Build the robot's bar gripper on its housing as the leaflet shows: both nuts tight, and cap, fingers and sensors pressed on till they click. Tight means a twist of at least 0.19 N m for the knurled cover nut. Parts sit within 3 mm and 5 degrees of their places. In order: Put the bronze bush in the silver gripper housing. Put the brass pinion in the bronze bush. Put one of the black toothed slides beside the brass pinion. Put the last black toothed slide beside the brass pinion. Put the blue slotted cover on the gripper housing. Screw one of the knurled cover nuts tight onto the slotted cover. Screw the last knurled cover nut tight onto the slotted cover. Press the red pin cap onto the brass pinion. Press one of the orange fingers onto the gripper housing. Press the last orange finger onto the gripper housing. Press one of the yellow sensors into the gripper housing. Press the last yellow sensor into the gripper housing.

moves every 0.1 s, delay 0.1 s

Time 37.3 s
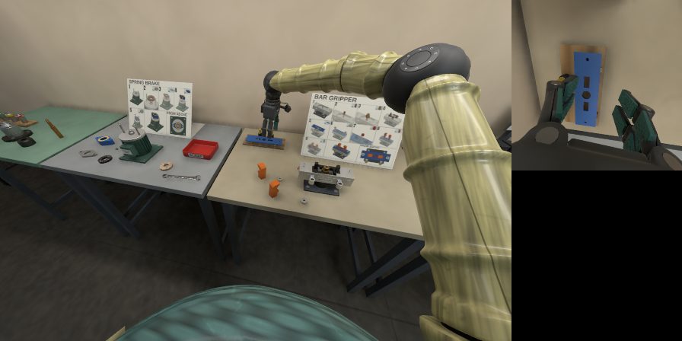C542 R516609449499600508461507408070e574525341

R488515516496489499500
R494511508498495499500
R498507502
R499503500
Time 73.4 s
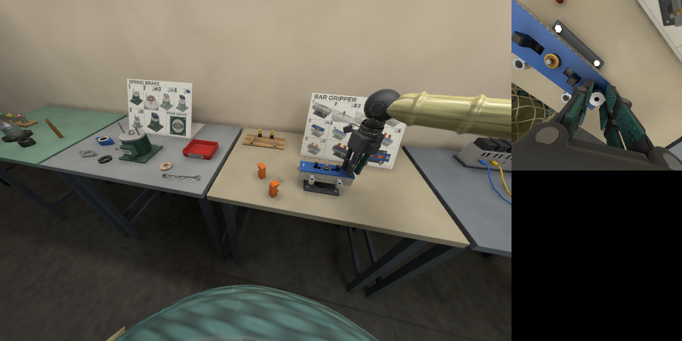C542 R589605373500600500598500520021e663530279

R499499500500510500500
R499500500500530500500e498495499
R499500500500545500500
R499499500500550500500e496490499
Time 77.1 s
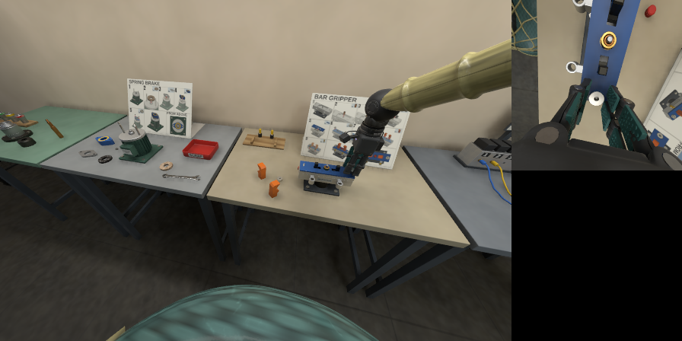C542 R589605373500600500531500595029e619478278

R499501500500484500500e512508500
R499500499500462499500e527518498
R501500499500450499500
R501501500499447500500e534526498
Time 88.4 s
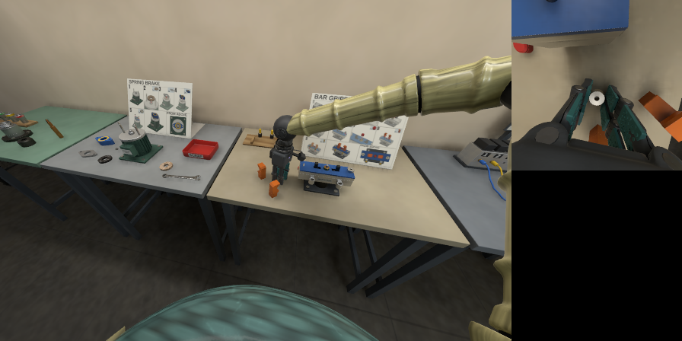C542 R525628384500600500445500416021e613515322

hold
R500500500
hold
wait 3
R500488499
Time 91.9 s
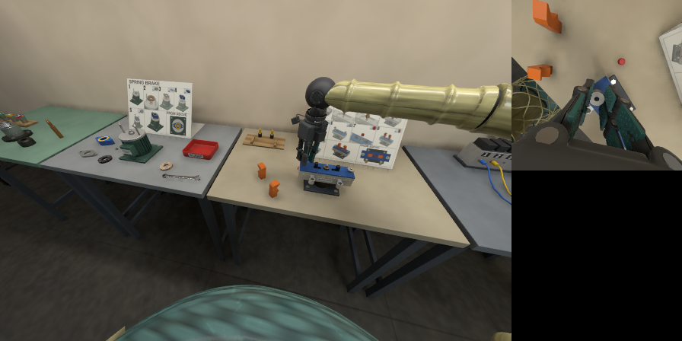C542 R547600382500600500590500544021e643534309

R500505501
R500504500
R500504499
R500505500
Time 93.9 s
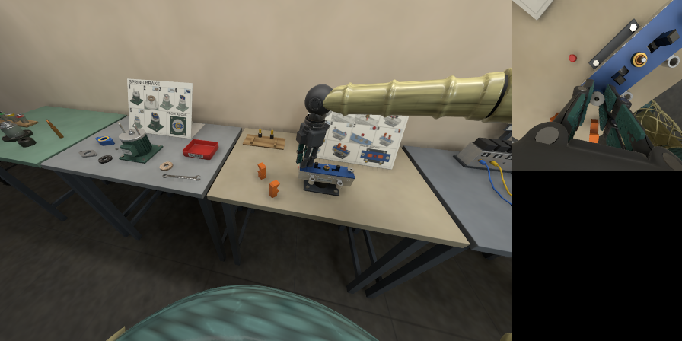C542 R547605382499600499521500402021e639523307

R500500500500553500500e492484496
R500500500500553500500
R500499500500553500500e489480496
R499499500500553500500e489482497
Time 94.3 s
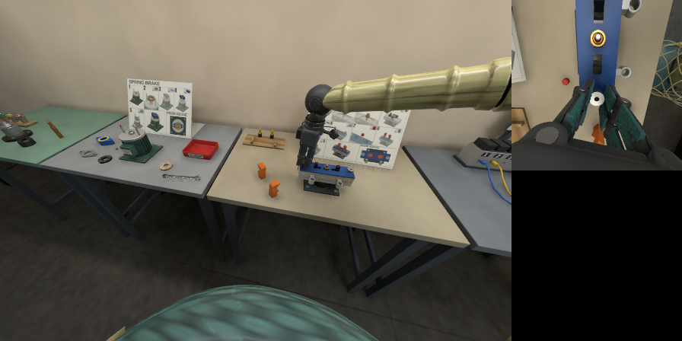C542 R547604382499600500444499417021e635515305

R499499500500553500500
R499499500500553500500e485478495
R500499500500553500500
R500499500500553500500e483478495
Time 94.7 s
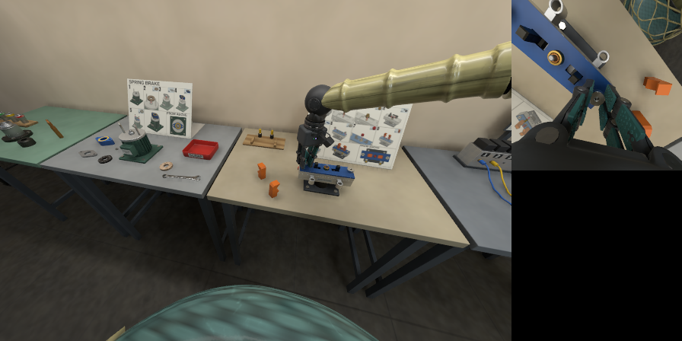C542 R547605382499600500402499482021e629506303

R500499500500553500500
R499499500500552500500e479477495
R499499501500553500500
R499499501500553500500e474476494
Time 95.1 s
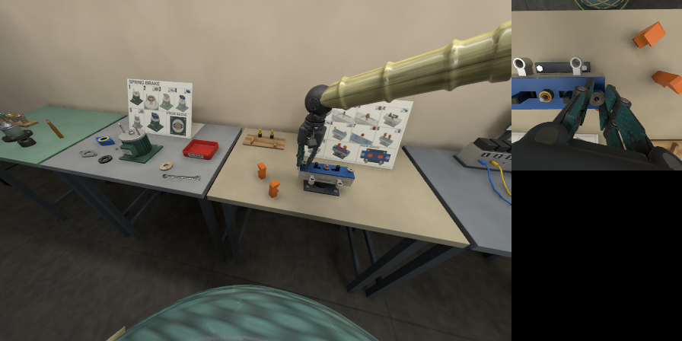C542 R547605382500600500419500558021e621496301

R499499500500553500500
R500498500500553500500e470476494
R499498500500551500500
R500498501500533500500
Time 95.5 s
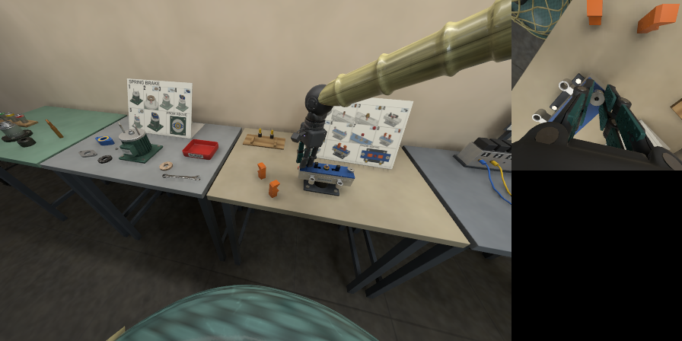C542 R547605382499600500486500599021e609485298

hold
hold
hold
R499498501500500500510
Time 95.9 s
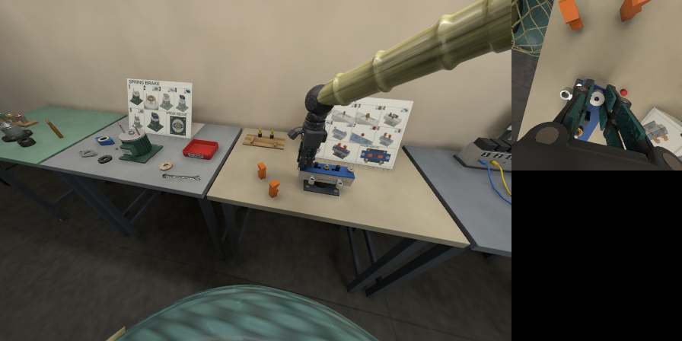C542 R547605382499600500506500600021e603481297

R499498501500500500508
hold
hold
R500500499500489500500e510507502
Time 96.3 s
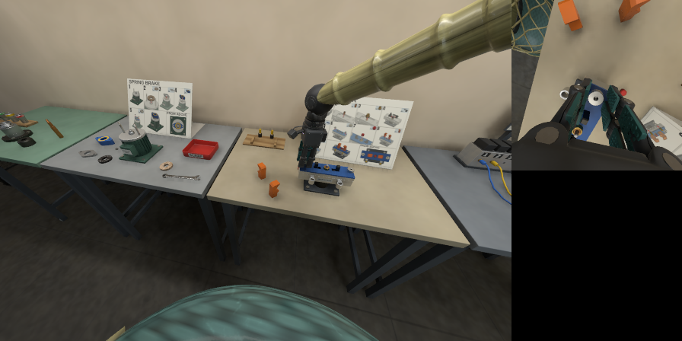C542 R547604382499600500506500600029e603481297

R500500499500469500500e524516504
R501501500500453500500e531523506
R501501500500447500500e531526507
R499500500500447500500e529526507
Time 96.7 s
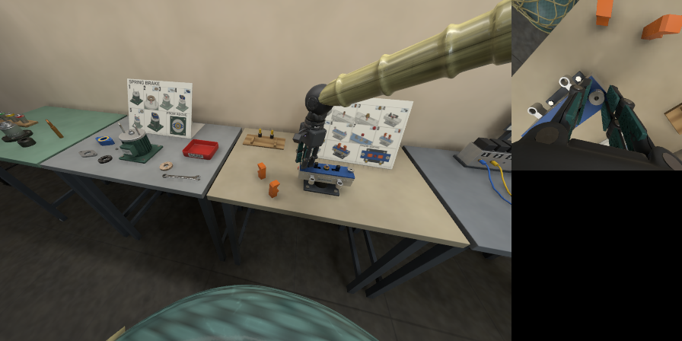C542 R547604382499600500456500590029e611487298

R499500500500447500500
R500501500500447500500e523525507
R500501500500447500500e523526506
R500500500500447500500e520525506
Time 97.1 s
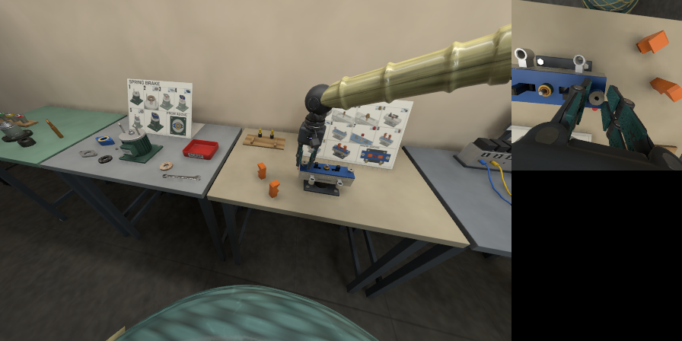C542 R547604382499600500405500530029e623498301

R499500500500448500500e517523506
R499500500500448500500e516522505
R499500500500447500500e514522505
R500500500500447500500
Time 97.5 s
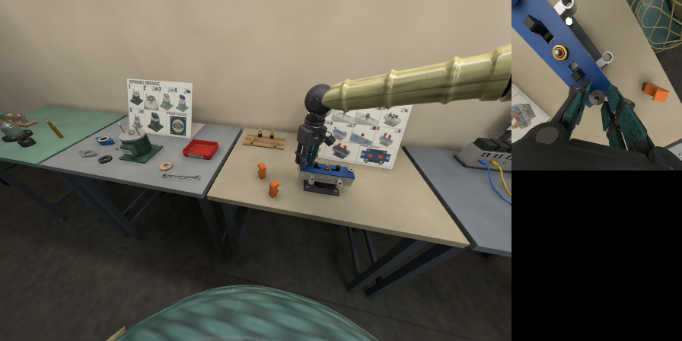C542 R547604382499600500412499453029e631508304

R500500500500447500500e512520504
R499500499500447500500e512521505
R500501500500447500500
R500501500500447500500e509518504
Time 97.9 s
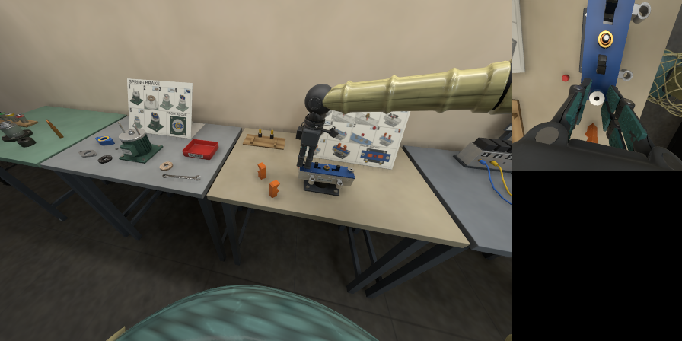C542 R547604382499600499473499404029e636517306

R499500500500447500500
R499500500500447500500e508519504
R500500500501447500500
R500500500500447500500e507517503
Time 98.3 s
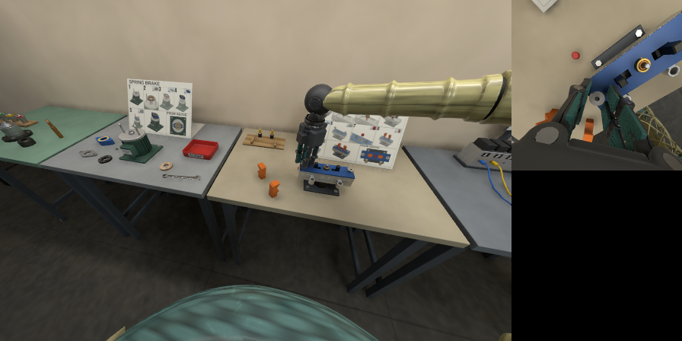C542 R547604382500600500551500414029e639525307

R499499500500447500500
R499501500500447500500e505516504
R499500499500447500500
R500500500500448500500e504515503
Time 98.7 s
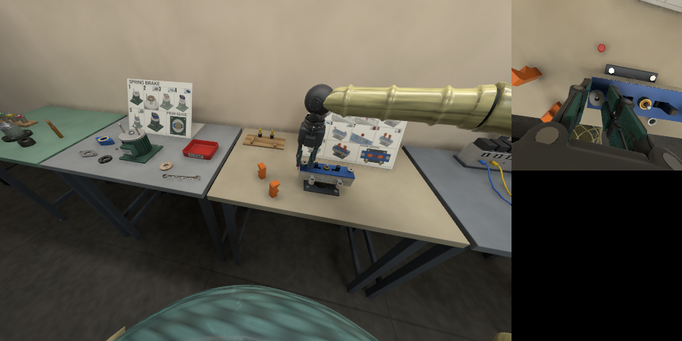C542 R547605382500600500597500477029e642532309

R500500500500449500500
R500501500500457500500e503511502
R499499500500477500500
R499500499500493500500
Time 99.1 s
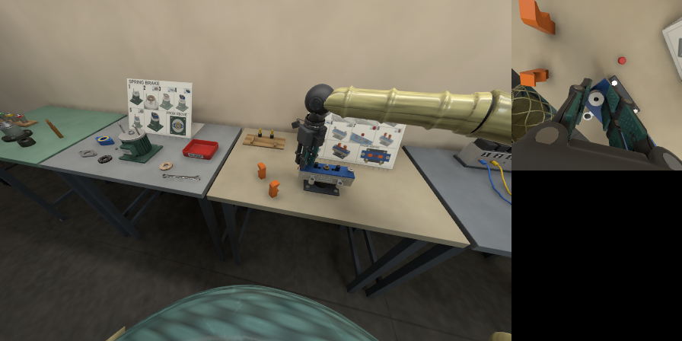C542 R547604382499600500590501543029e643537310

hold
R500500500
R500500500500501500471
hold
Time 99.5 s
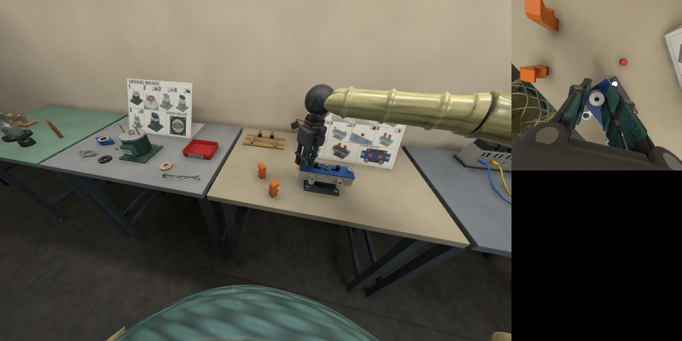C542 R547604382499600500589501545029e643537310

hold
hold
R499500500500508500500
R499500500500527500500e498495500
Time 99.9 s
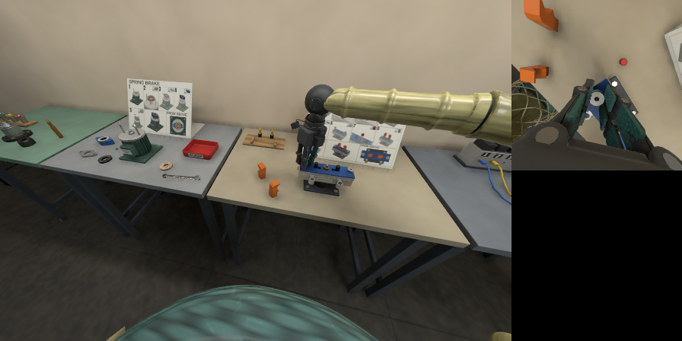C542 R547604382499600500590501543021e643537310

R499500500500543500500
R500500500500550500500e496488498
R500500500500551500500
R500500500500552500500e496487497
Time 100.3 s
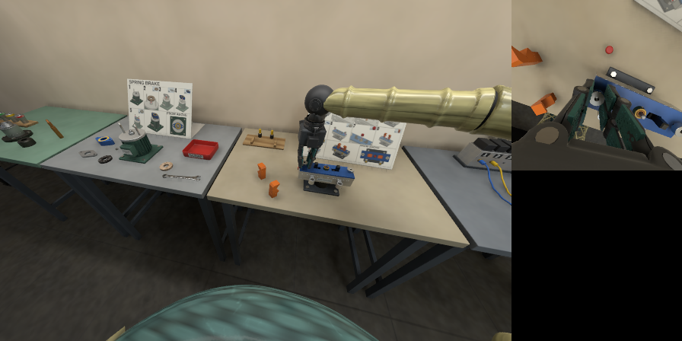C542 R547605382499600500598501480021e642533309

R500500500500553500500
R499500500500553500500e495486497
R499500500500552500500
R499500500500553500500e494485497
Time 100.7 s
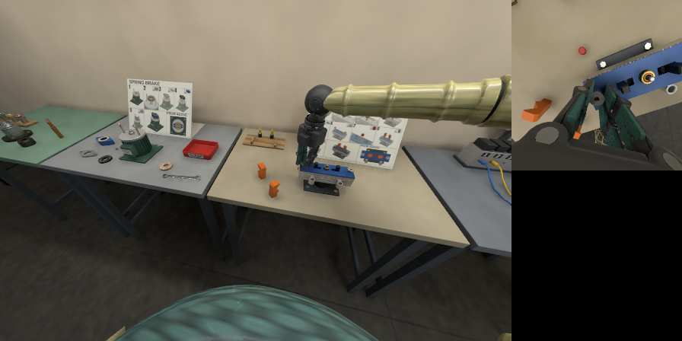C542 R547605382500600500555500416021e640527308

R499500500500554500500
R500500500500553500500e493484496
R500500500500553500500
R500499500500553500500e491482496
